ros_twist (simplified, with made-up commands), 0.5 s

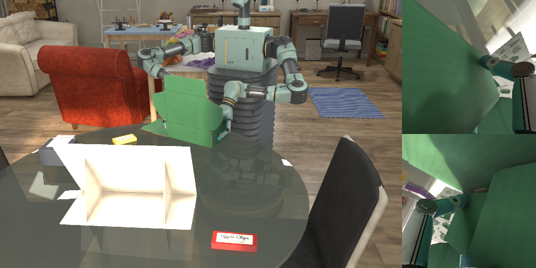R 574 -152 23, 71 6 -71, -6 100 2, 0, tips 0 -11 145, 4 3 145, -6 1 146. L 571 71 36, 65 -14 -75, 20 98 -1, 37, tips 0 26 146, 31 -20 147, -14 -8 147. Base. Camera 2006 712 762, -82 -40 -41, -44 90 -2

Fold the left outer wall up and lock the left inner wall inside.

right_twist: {linear: {x: 0.001, y: 0.001, z: 0.000}, angular: {x: 0.00, y: 0.00, z: 0.00}}
right_gripper: {position: 0.003}
right_thumb: {thumb_x: 0.000, thumb_y: 0.000, thumb_z: 0.000}
right_index: {index_x: 0.000, index_y: 0.000, index_z: 0.000}
right_middle: {middle_x: 0.000, middle_y: 0.000, middle_z: 0.000}
left_twist: {linear: {x: 0.001, y: 0.000, z: -0.001}, angular: {x: 0.00, y: 0.00, z: 0.00}}
left_gripper: {position: 0.000}
left_thumb: {thumb_x: 0.000, thumb_y: -0.053, thumb_z: -0.028}
left_index: {index_x: -0.052, index_y: 0.029, index_z: -0.023}
left_middle: {middle_x: 0.047, middle_y: 0.030, middle_z: -0.039}
cmd_vel: {linear: {x: 0.000, y: 0.000}, angular: {z: 0.000}}
